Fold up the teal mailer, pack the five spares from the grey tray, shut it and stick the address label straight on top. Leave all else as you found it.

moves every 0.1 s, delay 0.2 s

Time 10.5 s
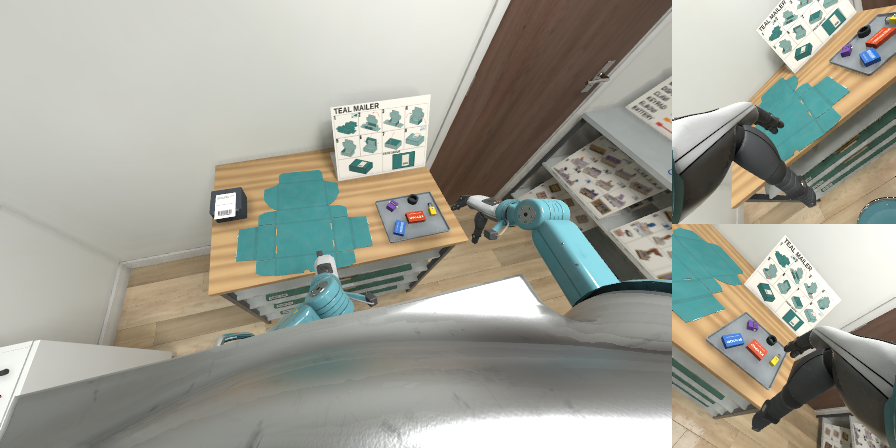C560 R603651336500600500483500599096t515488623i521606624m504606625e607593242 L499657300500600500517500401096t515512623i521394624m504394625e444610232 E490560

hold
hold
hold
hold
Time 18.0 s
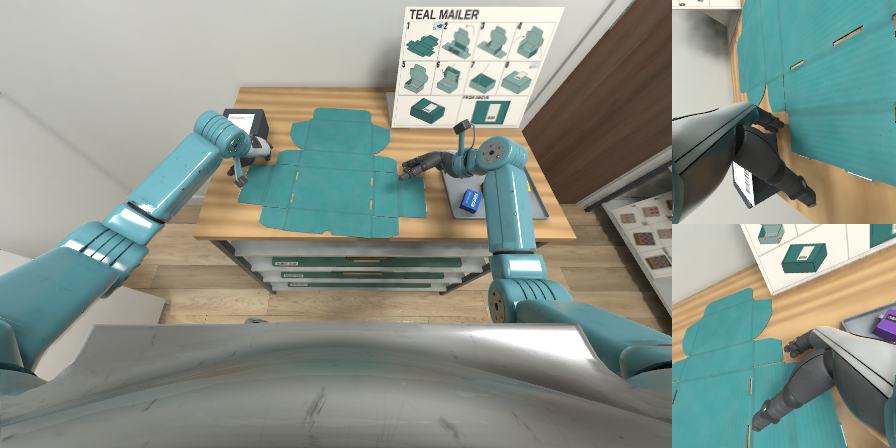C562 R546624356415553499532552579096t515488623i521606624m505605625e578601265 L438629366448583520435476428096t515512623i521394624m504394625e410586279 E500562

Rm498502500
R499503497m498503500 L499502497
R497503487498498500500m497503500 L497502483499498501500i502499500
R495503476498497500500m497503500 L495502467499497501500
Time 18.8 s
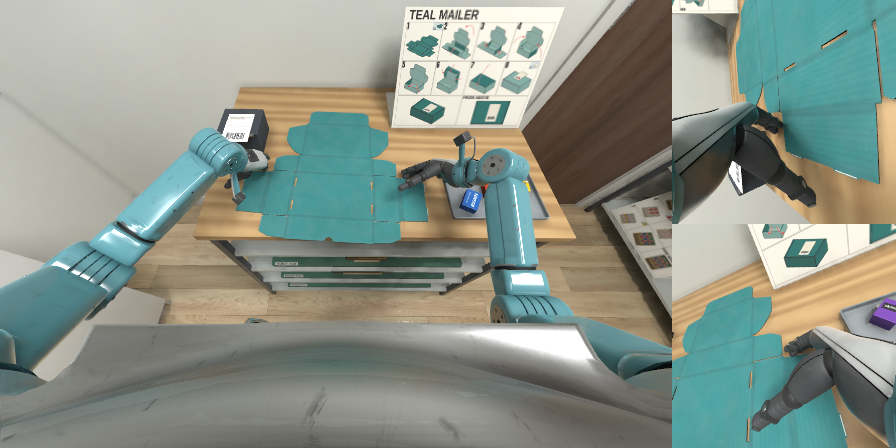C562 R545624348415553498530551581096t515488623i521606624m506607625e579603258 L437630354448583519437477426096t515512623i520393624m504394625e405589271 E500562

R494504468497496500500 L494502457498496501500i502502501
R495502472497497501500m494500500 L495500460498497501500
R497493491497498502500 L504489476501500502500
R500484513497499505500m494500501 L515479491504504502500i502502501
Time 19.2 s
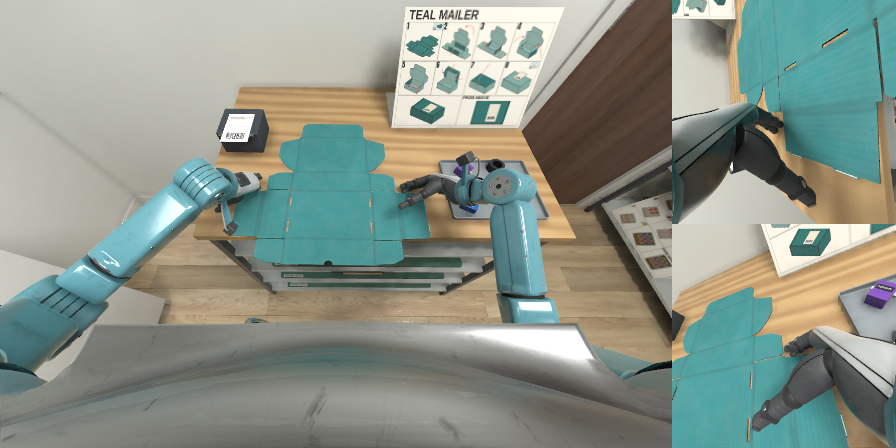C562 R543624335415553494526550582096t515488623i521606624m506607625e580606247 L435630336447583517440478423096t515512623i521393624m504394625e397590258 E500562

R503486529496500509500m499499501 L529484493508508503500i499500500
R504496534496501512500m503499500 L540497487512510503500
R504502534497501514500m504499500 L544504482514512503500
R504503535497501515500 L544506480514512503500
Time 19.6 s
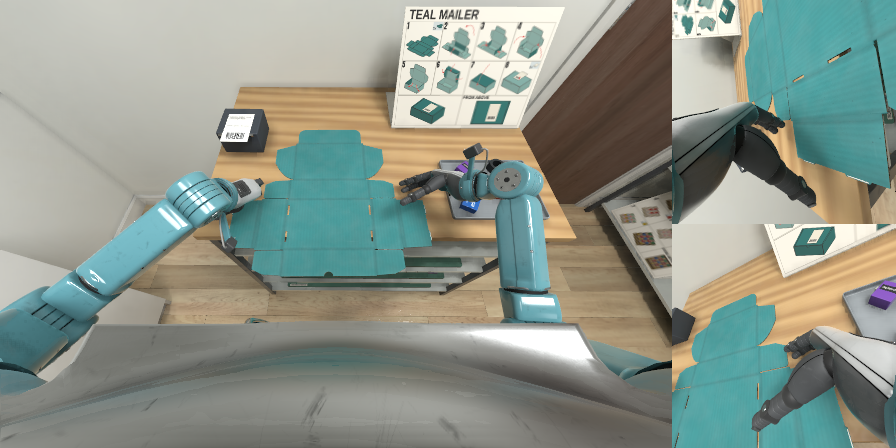C562 R543620338412547491521555581096t515488623i521606624m500607626e580605251 L441624329446581525437482425096t515512623i523395625m504394625e396591255 E500562

R504504536497502515500 L544506480514512503500
R504504533497502513500m501500500 L543506481515512503500
R503503520498502507500 L543507480515512503500e515511486
R501501506499501502500 L543508480514512503500
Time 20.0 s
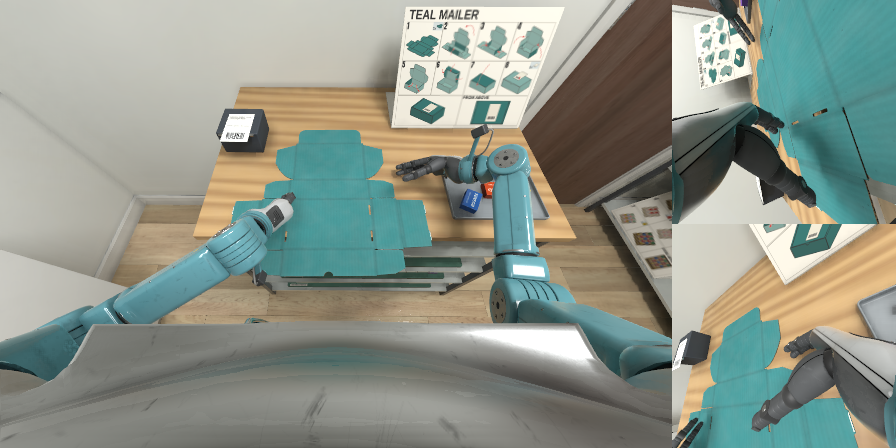C562 R544620353404525490509562578096t515488623i521606624m504606626e578600266 L460625322450570550425493434096t515512623i522395624m504394625e404598248 E500562

R500501500 L542508480514513503500
L538507481514512503500
L524505488509507502500
hold
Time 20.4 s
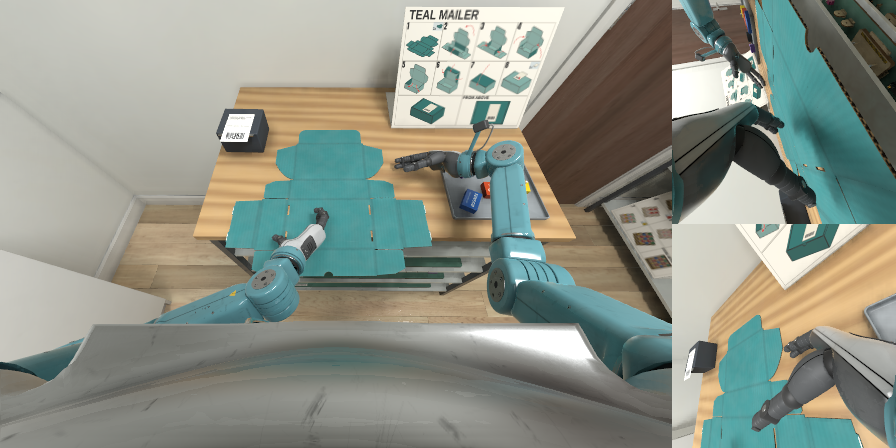C562 R545620358402518491505564576096t515488623i521606624m504606626e578597272 L479628315458555572414502448096t515512623i522395624m504394625e411603243 E500562

hold
hold
hold
hold
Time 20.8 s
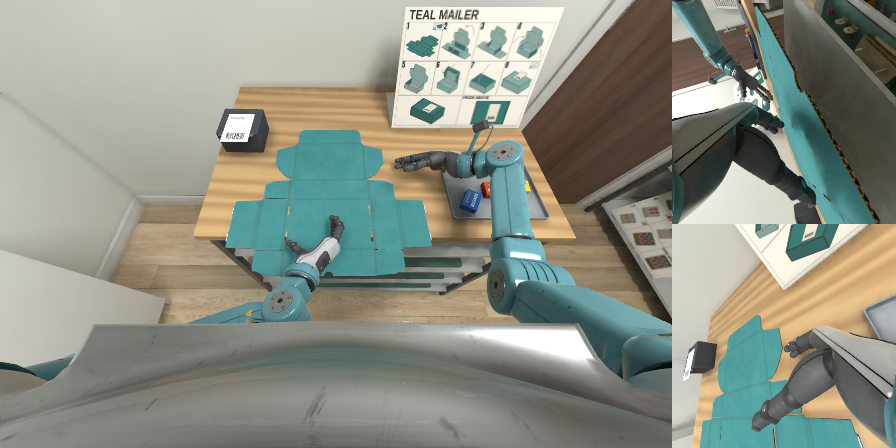C562 R545620358402519491506564576096t515488623i521606624m504606626e578597272 L485629312462548579411505454096t515512623i522395624m504394625e414604240 E500562

L499500501
hold
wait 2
R497500503500499500500 L503510499
R494500505 L506518499501499500500
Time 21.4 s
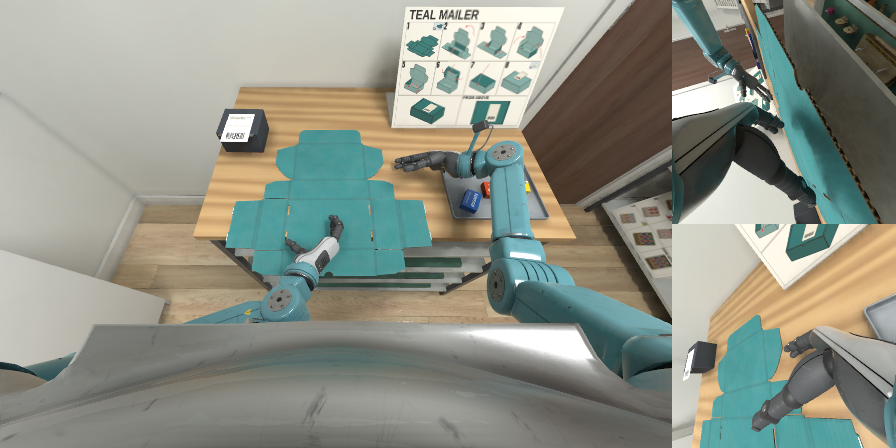C562 R545620358402519491506564576096t515488623i521606624m504606626e578597272 L485629312462548579411505454096t515512623i522395624m504394625e414604241 E500562

R496500504500499500500 L504515499505499500500
L501506498510499500500
R500500500 L500504498513500500500i500499500
L500504498513500500500t505500501
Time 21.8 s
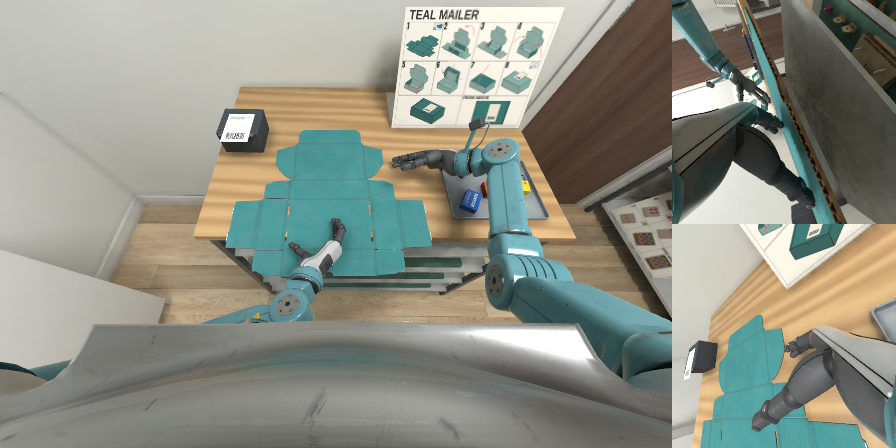C562 R543620360402519490505564576096t515488623i521606624m504606626e577596273 L487633312461545580412506453096t513513623i521395624m504394625e416605239 E500562

L500504498513500500500
R497500500 L500504498512501500500t507499501
R481500500e499502496 L499503498508501500500t508499501
R463500500e498503495 Lt508499501i501498499
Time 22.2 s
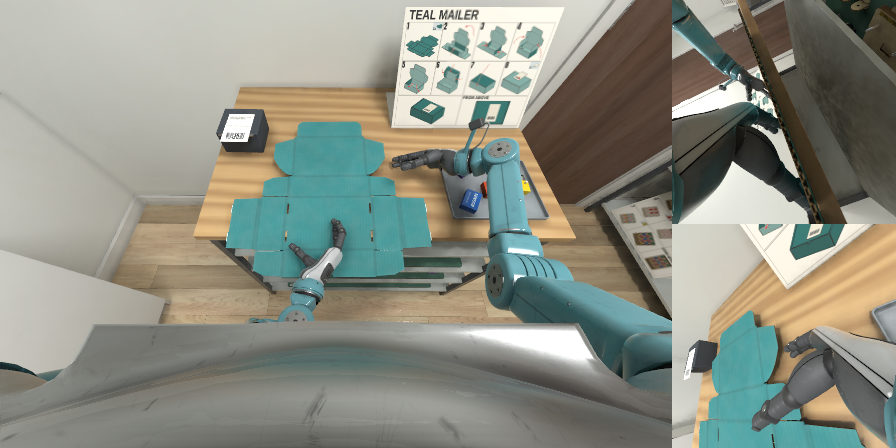C562 R543620360402519490504564576096t515488623i521606624m504606626e577596274 L487634312460529587412514455096t511513622i521395625m504394625e417606237 E500562

R455500500e496503496 Lt508499501
R457500499501500501500e494503497 L500502500499500499500t508499501
R475501496506498503500e496504495 L500502501493500499500t508499501i502497499e498499503
R494501494512496506500e502504492 L499502502487500499500t509498501i502496499
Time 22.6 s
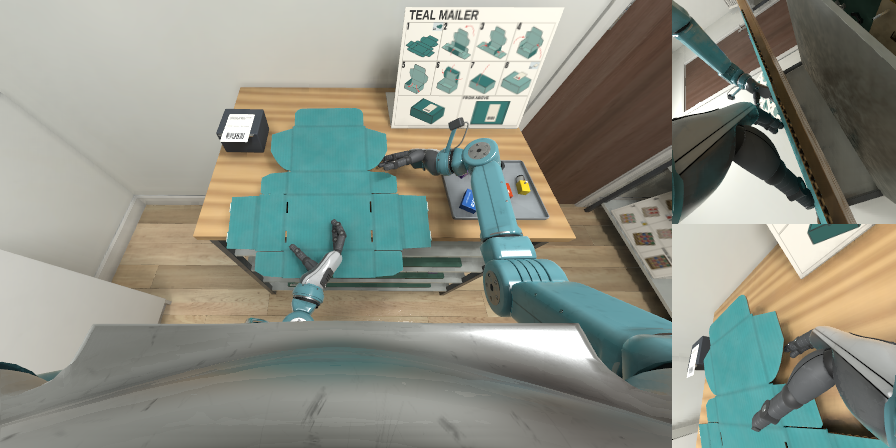C562 R530620360402519490504564576096t515488623i521606624m504606626e576597272 L487634311461522589412517457096t513513623i520396625m504394625e417606237 E500562

R503501494514495508500e506503493 L499502503484500500500
R504502494513495508500 L500503503482499500500i504497499
R503501497509497505500 L500504504482499500500
R501499498504498502500 L500505503483500500500i505498500
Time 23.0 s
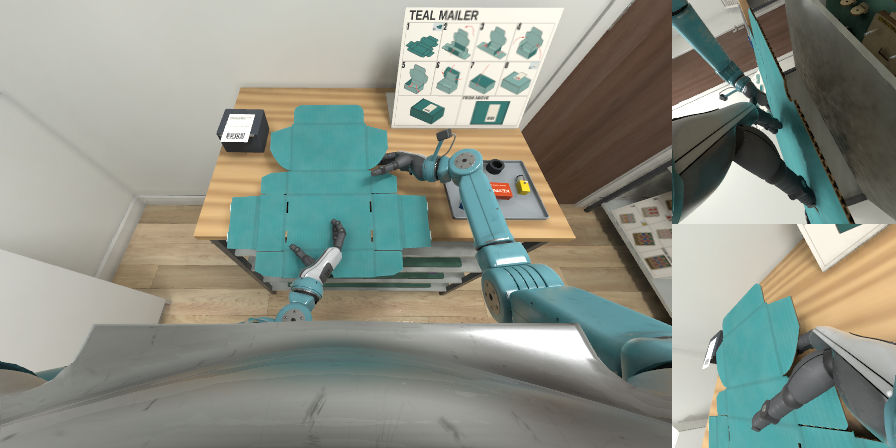C562 R524620357402513487496553585096t515488623i521606624m504606626e576599270 L487634312461535585412512455096t516512623i518394624m504394625e416605238 E500562

R502495492507496501500 L499506502489500501500i508498500
R503491485512492501500 L499507501494499502500t504499500
R504491480515490501500 Li510499500
R504492479516490501500i501498501 Lt502499500i511499500
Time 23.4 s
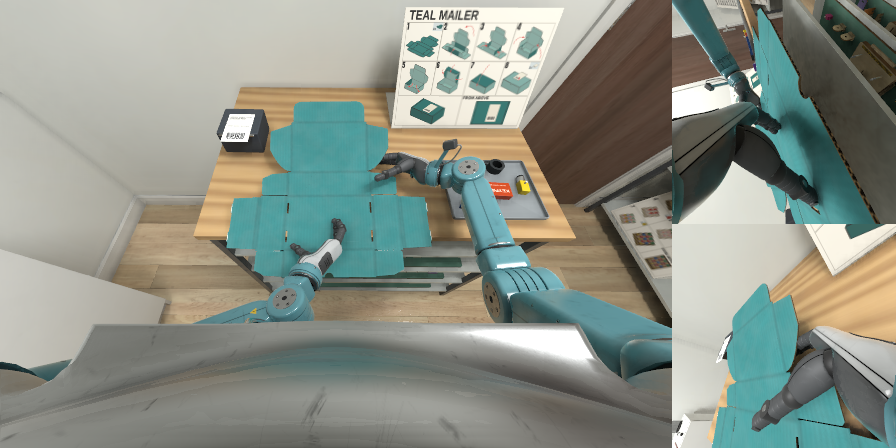C562 R525620355402510483489542590096t515488623i521607624m504606626e576599268 L487633312463552577411505454096t518512623i515394623m504394625e416605240 E500562

R503495476515489501500 Lt502500500i512499500
R503497474515488500500i501496502 Lt499500500i513499500
R503502471513486500500
R503506469512485501500i500494502 L499509501i513500500
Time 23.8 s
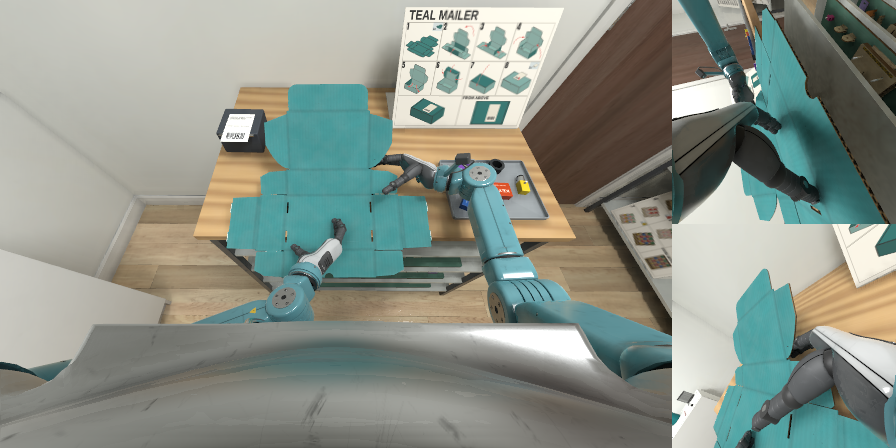C562 R527616345405514472475521594096t515488623i521609623m504606626e578601264 L487633312463553577412506454096t520512623i516394623m504394625e416605240 E500562

R504510468509484501500i500493503 Lt500499500
R504512469506482499500i500492503 Li512500501
R504514472502481497500 Li510502501
R504515476499482495500i499494502 Lt504497501
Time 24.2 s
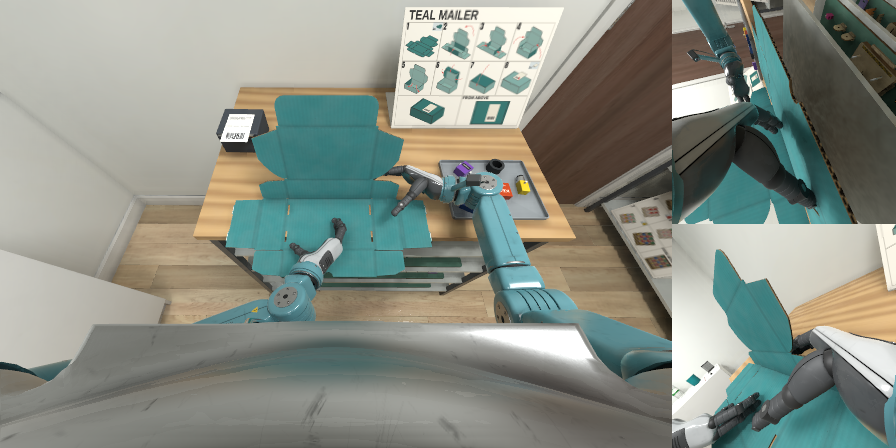C562 R529618332412520456456504590096t515488623i522608623m504607625e580602261 L487633312462553576412505452096t514514622i521394624m504394625e416605240 E500562

R503510486498489496500i499497501m499497501 Li510500500
R501505495i499502499m498495501 Lt504497501
Ri500505499 Lt504496501i510501500
R500502499m497493501 Lt505496501i510503500
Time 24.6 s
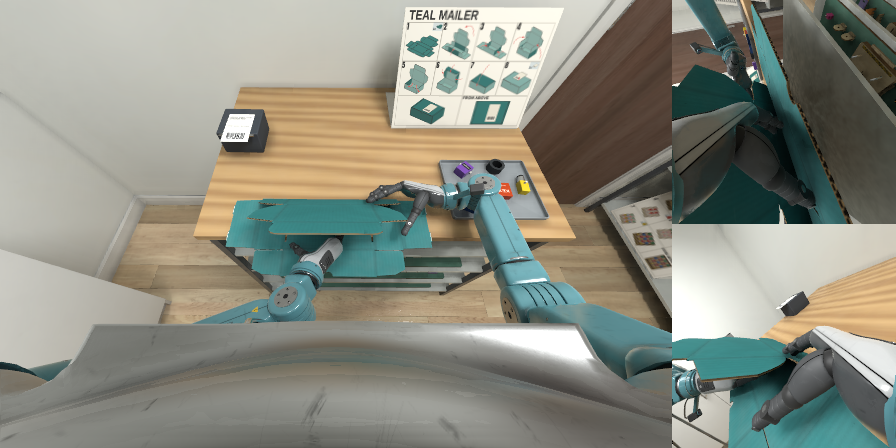C562 R531623322425524439438504578096t515488623i522601626m506610625e583600263 L487633312462553576412505452096t514513622i521394624m504394625e417605240 E500562

Rm497492501 Lt505495501i510504501
Rm497491501 Li509506502
Rm497490502 Li509508502
Rm497489502 Lt506497500i508509503
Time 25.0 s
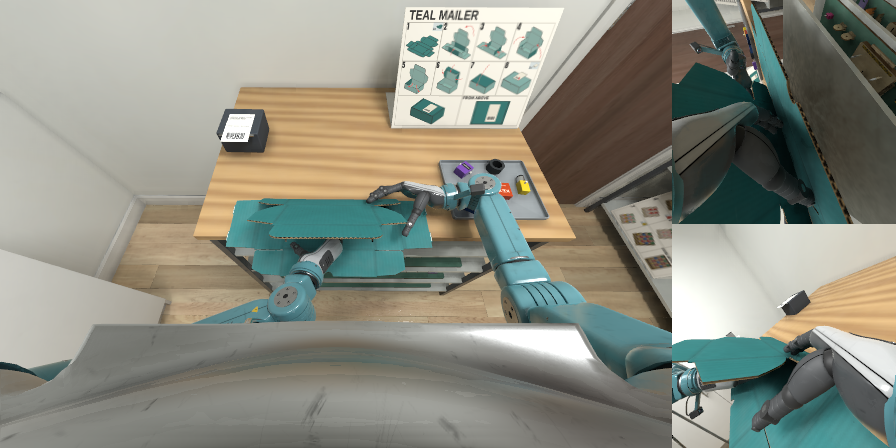C562 R531623322425524438437504578096t515488623i521605624m505611624e583600263 L487633313462553576412505452096t514511623i522394623m504394625e417605240 E500562

Rm497488502 Li508511503
Rm497487502 Lt506498501i508512503
Lt507498501i507514503
Rm497486502 Li507515504
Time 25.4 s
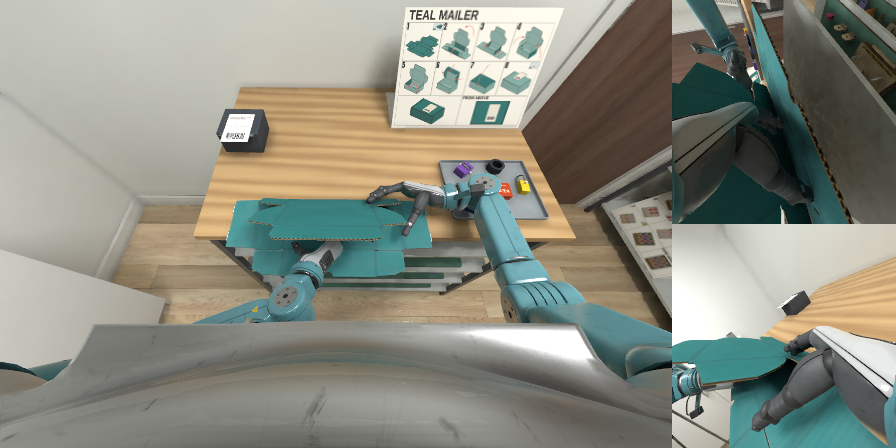C562 R531623322425524438437504578096t515488623i521605624m505610624e583600263 L487633313462553576412505453096t514509623i522395624m504394625e416605240 E500562

Li506516504
Rm498485502 Lt507497501
Rm498485502 Li507514503
Rm498484502 Lt508497501
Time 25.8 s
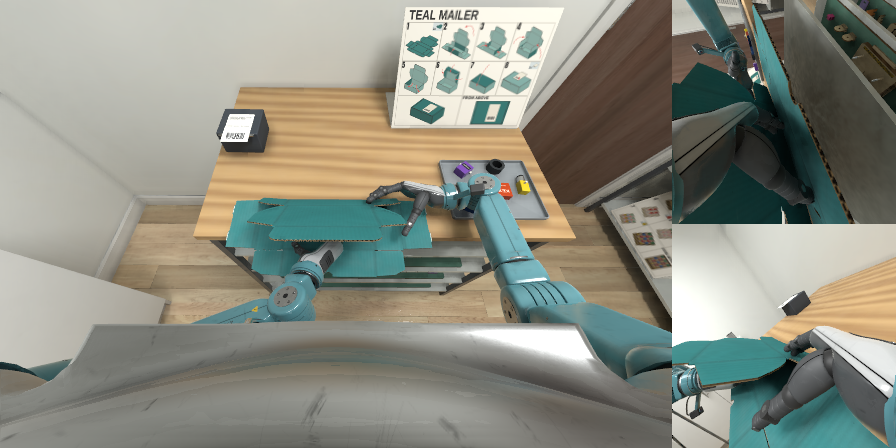C562 R531623322425524438437504578096t515488623i521605624m504610624e583600263 L488633313463553576412505453096t514510623i522397625m504394625e416605240 E500562

R501502501500501500500
R504502506505505502500m498484502 Li506513503
R507502512508509503500
R510503517509512502500m498492501
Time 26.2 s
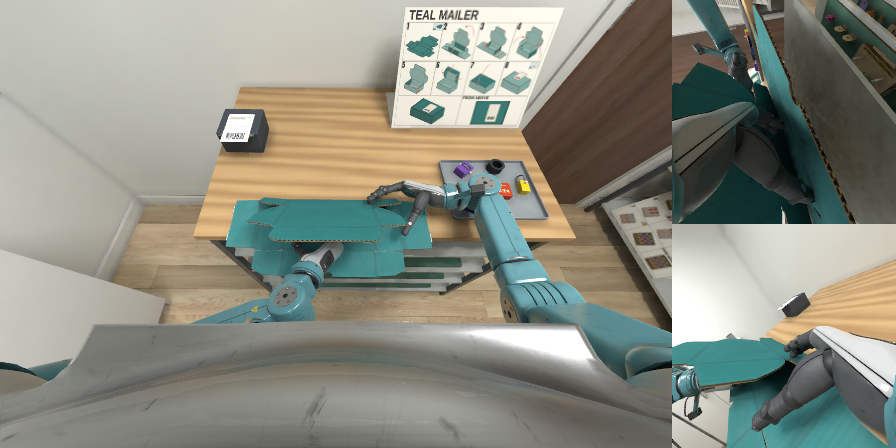C562 R532623322424525440438501579096t515488623i521605624m504604626e583600263 L488633313463553577412505454096t515510623i522398625m504394625e416605240 E500562

R514504519509513499500m499498500 Lt508498500
R521506521507514496500m499502500
R527508520506514494500m500504500
R534511514505513494500m501507499
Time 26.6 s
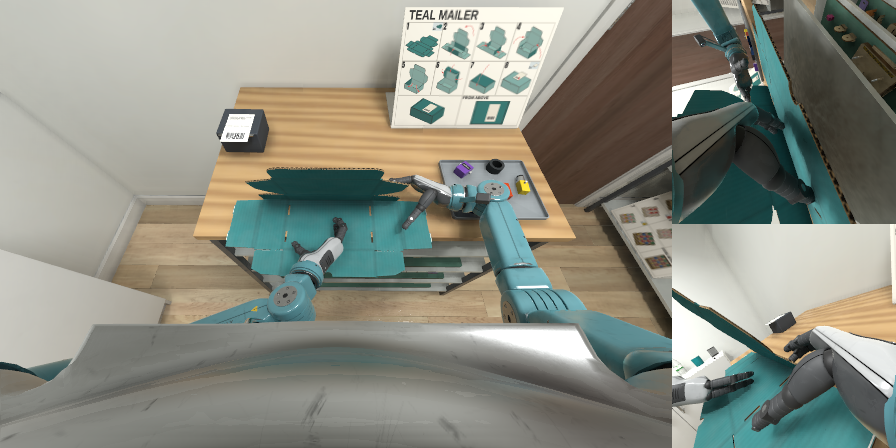C562 R536624330415531458453489587096t515488623i521606624m502595627e582601261 L488633313463553577412505454096t515510623i522397625m504394625e416605240 E500562

R537511503506512496500m502509499 Lt507498500i505513502
R533506483508510503500
R523501470508508508500m501505499 Lt506498500
R511499479 Lt506498501i505513503
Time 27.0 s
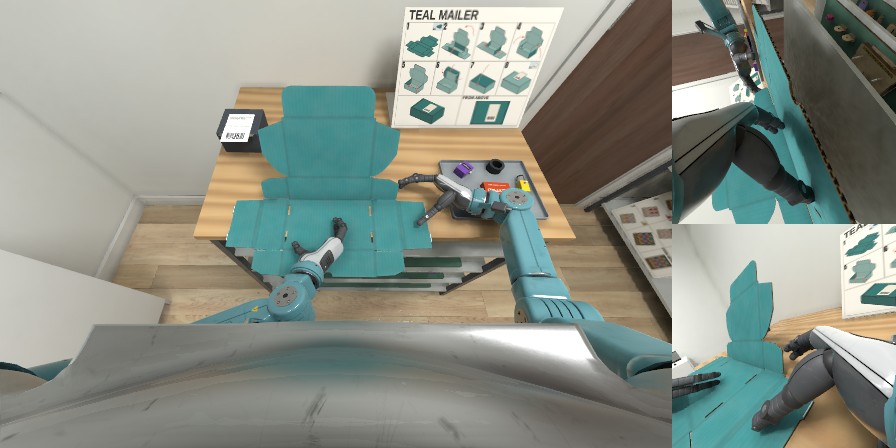C562 R551628334411539478469483594096t515488623i521606624m503603626e587601257 L488633313463553576412505454096t515509622i522397625m504394625e416605240 E500562

R503499494501501502500
Lt506498501
R499501501
Lt505498500
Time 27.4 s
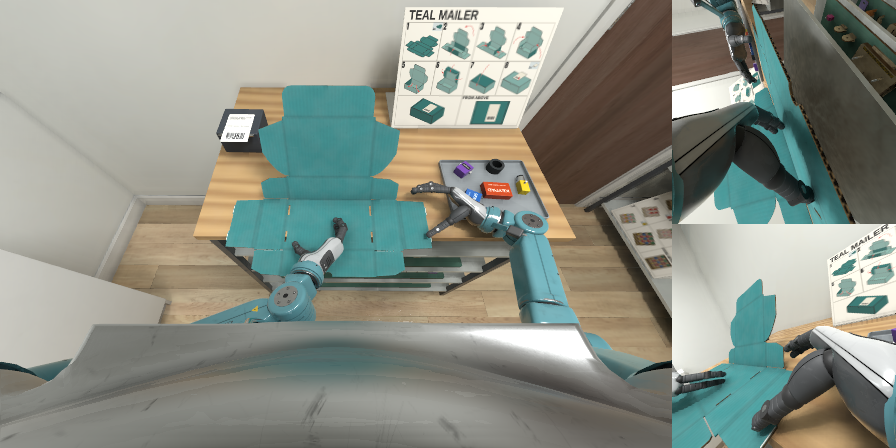C562 R555628327407534485476475594096t515488623i521606624m504607625e587604247 L488633313463553576412505453096t515509623i521398625m504394625e416605240 E500562

hold
R499501501
R498501501
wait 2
R500501501
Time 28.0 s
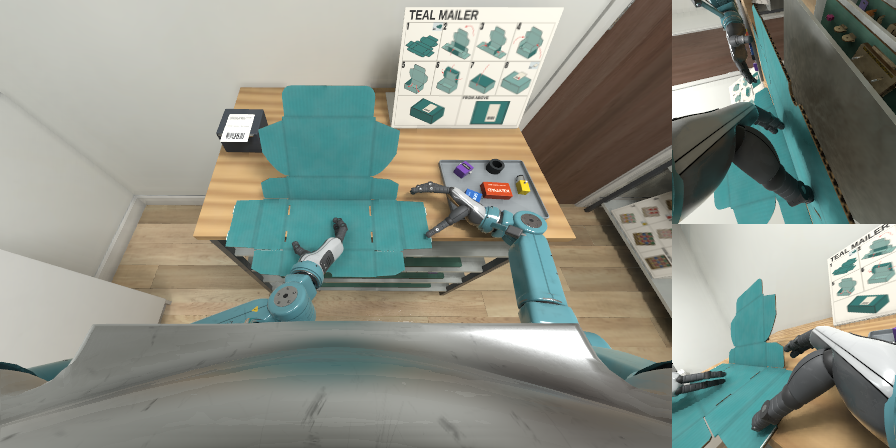C562 R555628327407534485476475594096t515488623i521606624m504607625e587604247 L488633313463553576412505453096t514509622i521398625m504394625e416605240 E500562

hold
hold
hold
Li505513503
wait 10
R497499486506504501500t500502501i500493501m500497500 L496495501499502502500t505495501i505516503m500504500
R495498472512508502500t500508501i500487501m500491500 L495482503499504502500t505497501i505515503m500502500
R495497465514509503500t500511501i500484501m500488500 L496480505494505500500t500499501
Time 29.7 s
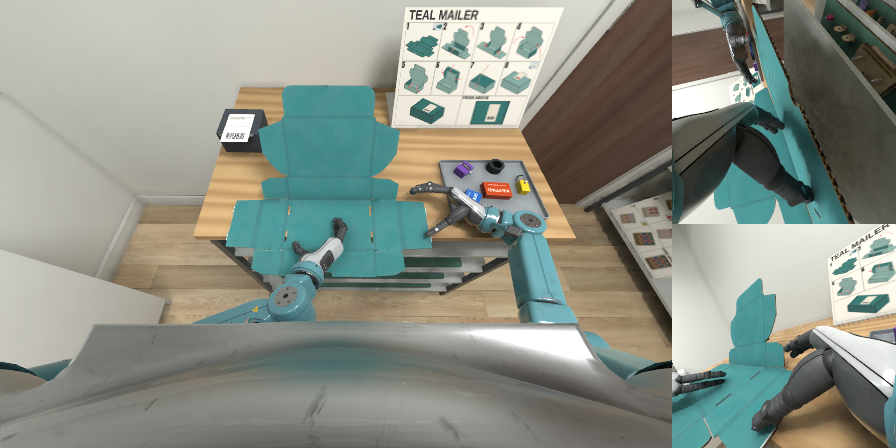C562 R555628327407534485476475594096t515488623i521606624m504607625e587604247 L488633313463553576412505453096t514509622i521398625m504394625e416605240 E500562

R495497464514509503500t500513501i500487500m500488500 L498487507488506498500t497503501i498491499
R495498465514509503500t500510500i500494500m500488500e485500455 L498493510484508498500i496485497
R494500465513509503500t500506499i500494500m500488500e491496458 L498494510483508497500t498503500i496486497
R493511467513508504500t500503498i500496500m500495500e492495468 L499494510484508497500t499502500i497493498
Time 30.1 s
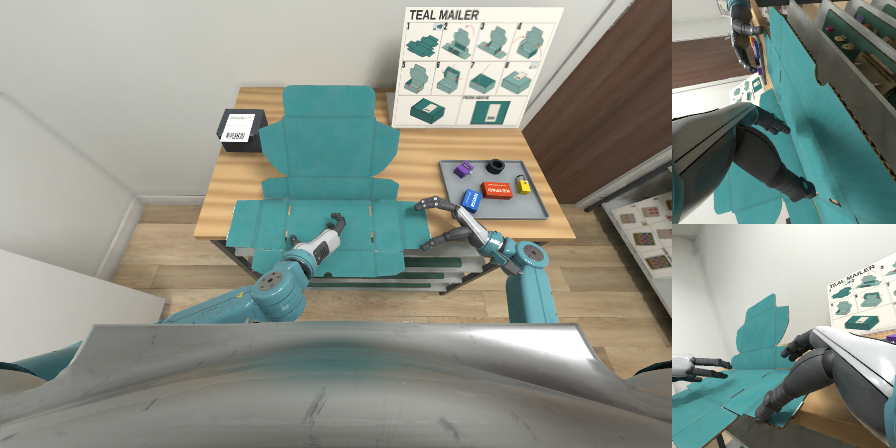C562 R553627314405532503489457590080t515497625i521589625m504595625e579607228 L487627314469560574408502460089t518507624i526410628m504396625e412603245 E500562

R490522471513507504500t500503499m500495500e491497481 L499495510484508497500
R480523478512505504500t500505500e489499490 L499496511483507497500
R469518485510505504500t500505500e484501494 L499496511483507496500
R460510491508504503500i500497500e482501495 L499497511483508496500
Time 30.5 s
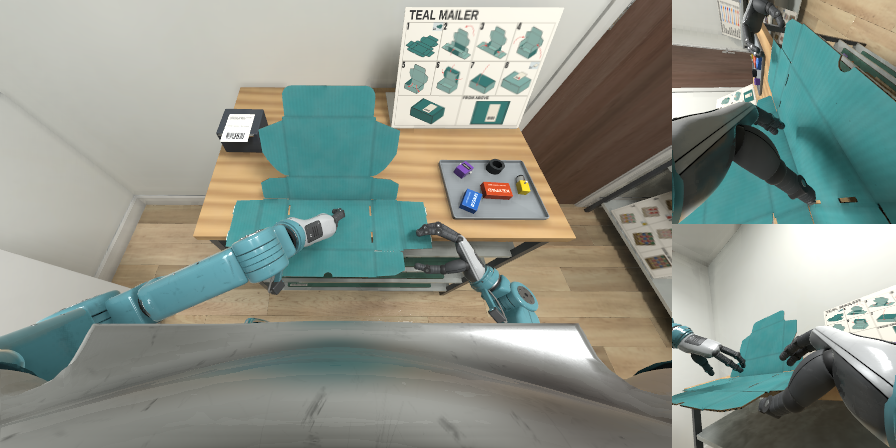C562 R550631301405525521502440580064t515505624i521584625m504585625e575605214 L486625318480577561404497471096t515511624i521397625m504396625e407597257 E500562

R455503495507504502500t500508500i500494500m500497500e477501495 L499497510483508496500
R453499497506504502500t500502500i499500500m500499500e471501496 L500497511484507496500
R456498497506503502500i500502500e473501498 L500498511484507497500
R473499498504502501500m500501500e486500500 L500499510483508497500
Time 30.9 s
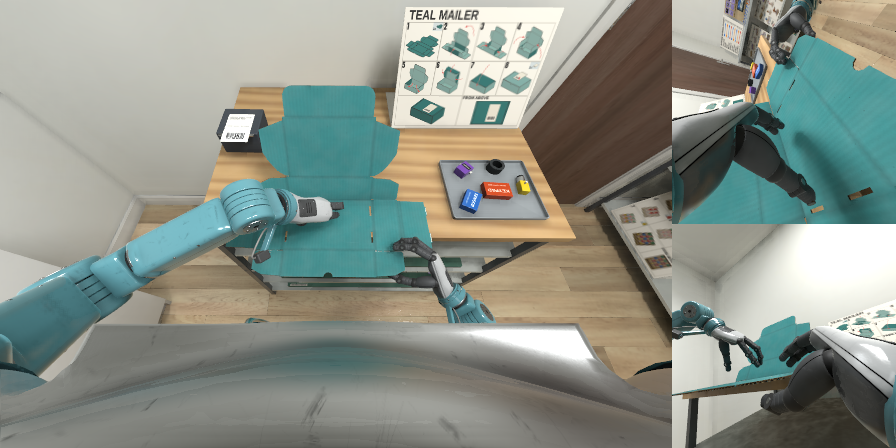C562 R534635297406517531511430571056t516511624i521581625m504583625e567606211 L486624322490590542401497483096t515510624i521396625m504396625e404590269 E500562

R491500500e496500500 L500500510483508496500
L500503510485507496500
L500509510487506497500
L501518506492503499500
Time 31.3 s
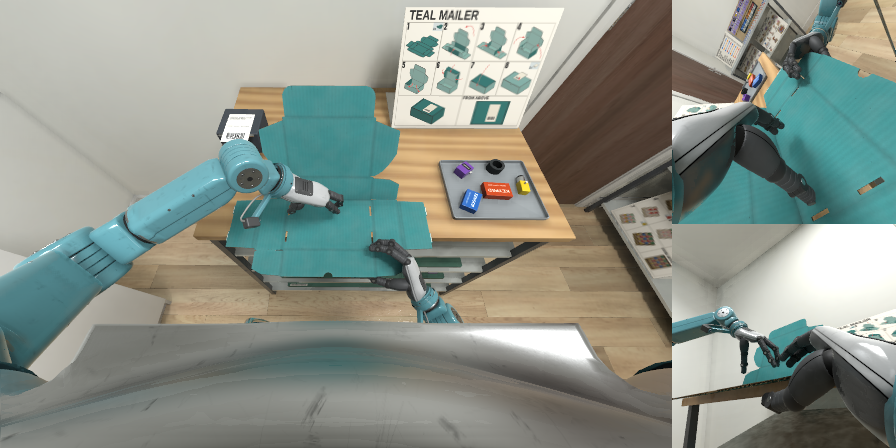C562 R521635296407513535515426566056t515511624i521582625m504582625e560606210 L486624326498598520400499495096t515510624i521396625m504396625e406584277 E500562

L501526502497501500500
L500527499
R500498500 L499522500
R498483501501500498500e507497489 L499516500
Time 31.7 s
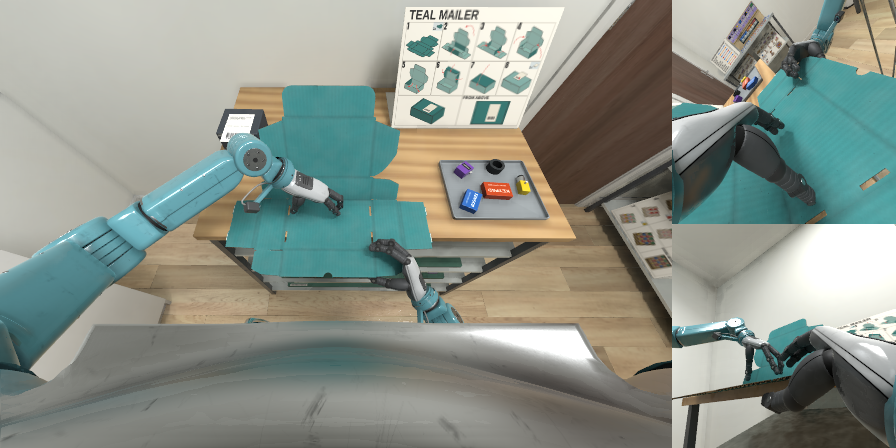C562 R521635296407513535514427566056t515511624i521583625m504582625e560606210 L487631328501600507400501501096t515510624i521396625m504396625e410584280 E500562

R496468505500499496500e515494482 L498516499
R496463514498497493500e523495489 Lt500497501m499498501
R496464524497495491500 Li500499500m499497502
R496472534497496491500 Lt500495502
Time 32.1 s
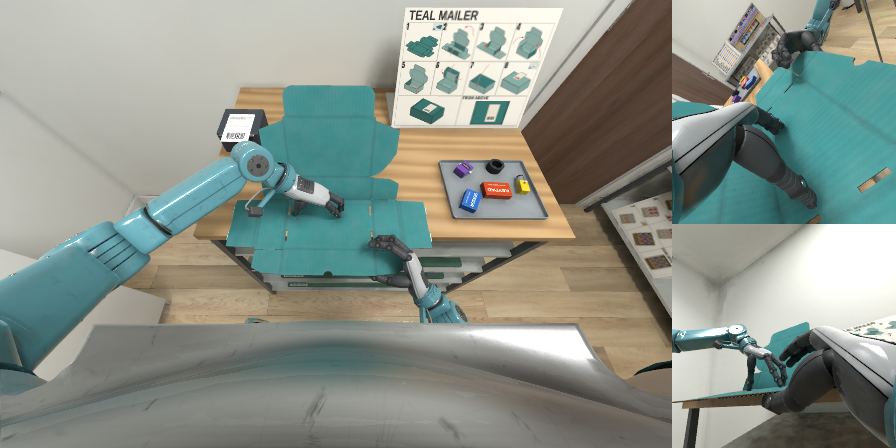C562 R521628297407516534511426566059t514509624i521583625m504582625e563605207 L487633329503600508400503501096t515513623i521396625m505398624e410586280 E500562

R496483541497497492500t503510501 Lm499496502
R497497545496498491500t501512501 Lt500494502
R498508542493498491500t500513500
R503507519489497496500t498513500 Lt500494502m499495501
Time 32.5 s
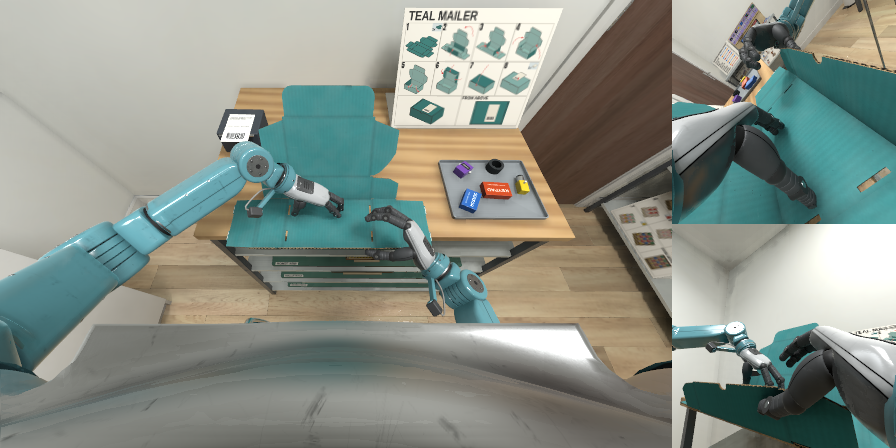C562 R519617309408530526497428570065t516503624i521583625m504582625e574605214 L487633329504600509400504500096t515513623i521397625m504397625e410586280 E500562

R511502494486497500500t496513499 Lt500493502
R520502480485497503500e532487486 Lm499495501
R527506478484497504500t495505499 Li500499500m499495501
R534509483485497504500t496502500 Lt500493502m499495501
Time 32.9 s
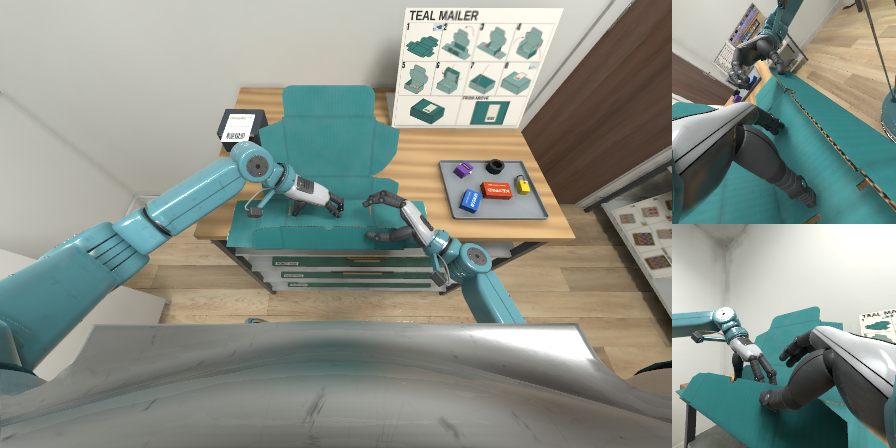C562 R521619315410540516488440579054t519514624i521583625m504582625e585605222 L487633329503600509400503500096t515512623i521397625m504397625e410586280 E500562

R540510488486497504500t496499500 Lm499494501
R545511495486497504500t498498500 Lt500492502
R545511503486496504500t499497500
R536511521487496503500t501495500 Lm499494500
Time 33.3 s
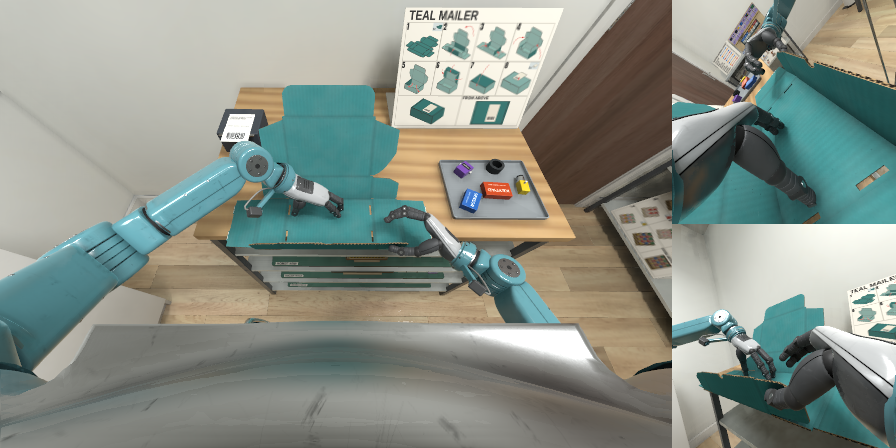C562 R534621306407537504487458590050t514517624i521583625m504582625e597598217 L487633329503600509400503500096t515512623i521396625m504396626e410585280 E500562

R524511534487496502500t502495500 Lt500492502
R512507527492497500500
R505503511497499499500 Lt500491502m499494500
hold
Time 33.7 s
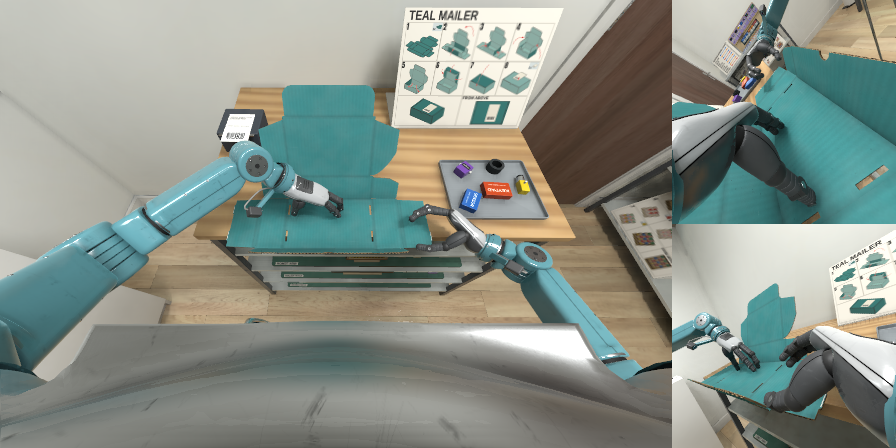C562 R549625313406532491483476596055t514513624i521583625m504582625e604596228 L487633329503600509400503500096t515512623i521396625m504396626e410585280 E500562

Lm499494500
hold
Lt499491503
R501501502
hold
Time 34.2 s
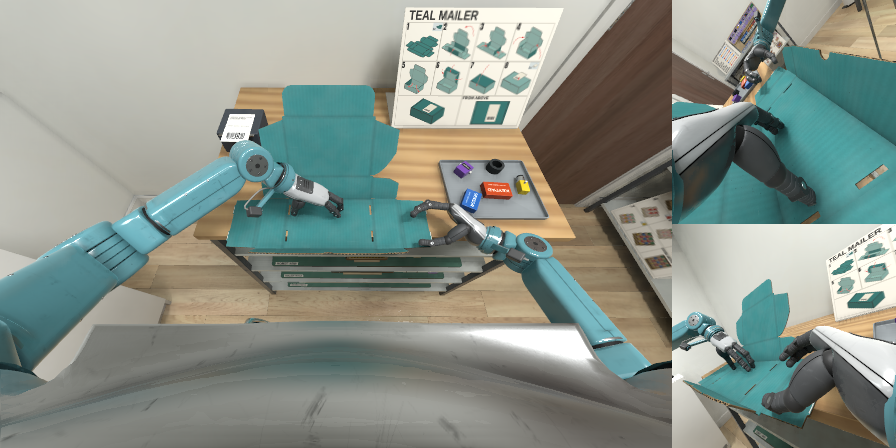C562 R551626315406532490482479596056t515511624i521583625m504582625e605596231 L487633329503600509400503500096t515511623i521396625m504396625e410585280 E500562

R501501503 Lt499490502m499494500
hold
hold
hold
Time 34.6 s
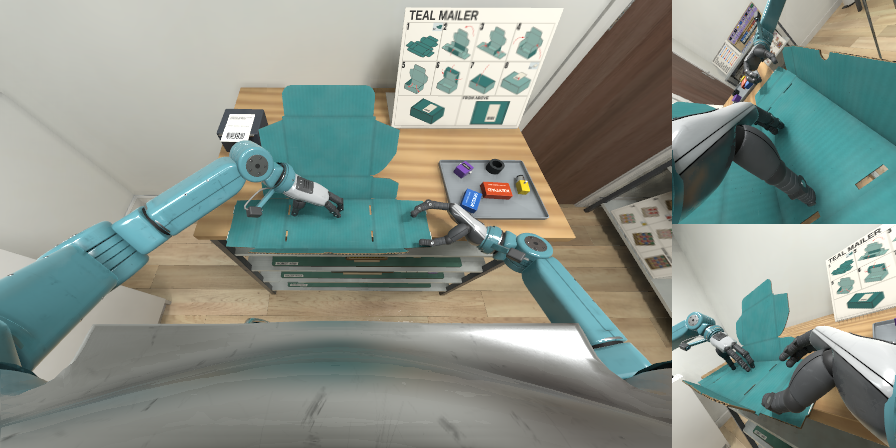C562 R551626315406532490482478596056t515511624i521583625m504582625e605596231 L487633329503600509400503500096t515511623i521396625m504396625e410585280 E500562

R503500520492499500500t500495500i500505500m500505500e508494522
R505499540485497499500t500489500i500511500m500511500
R508498549482497498500t500484500i500515500m500516500
R505499547482497497500t501485500i500514500m500517500 Lt500490502
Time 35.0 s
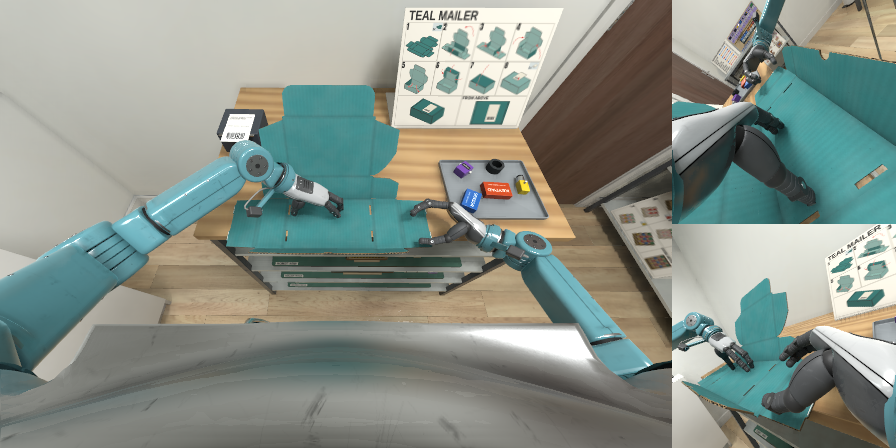C562 R551626318406532488482483597058t515510624i521583625m504583625e606595235 L487633329502600509400502500096t515511623i521396625m504395625e410585280 E500562

R495501536484498497500t501486499i500510500m500514500
R483504522488499498500i500506500 Lt499492501
R471506503491500498500i500505499 Lt499493501
R466504488493501498500
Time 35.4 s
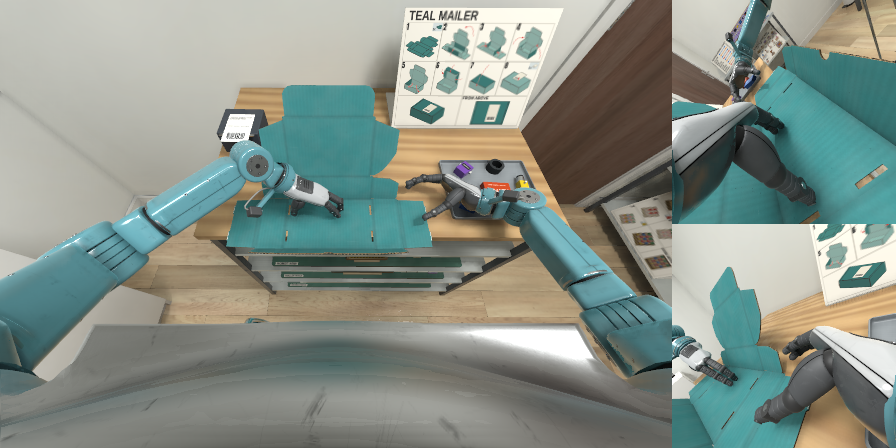C562 R552625336408530475477508597095t515492624i521601625m504603626e606591256 L487633329502600508400502500096t515511623i521396625m504395625e410585280 E500562

R474496476492505497500 Lt499494501
R484486471489509496500 L500516499
R484484472487510496500e533475481 Lm499496501
R479487478487511497500i500498501
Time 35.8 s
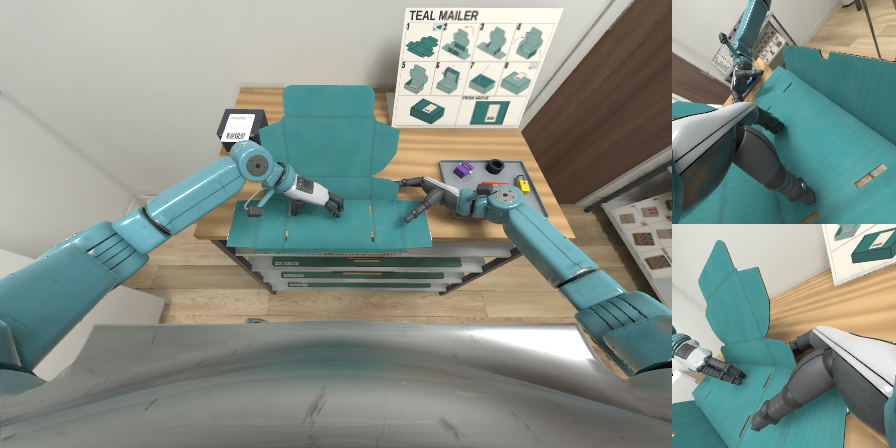C562 R540625332408530474480521596096t516488623i521606624m504606625e607590254 L487633329502600508400502500096t515511623i521396625m504395625e410585280 E500562

R473492487493511499500
R467496493499509501500i500496501e500499503 Lm498496501
R463498498503509502500e483520496
R460502510504511501500i500498501
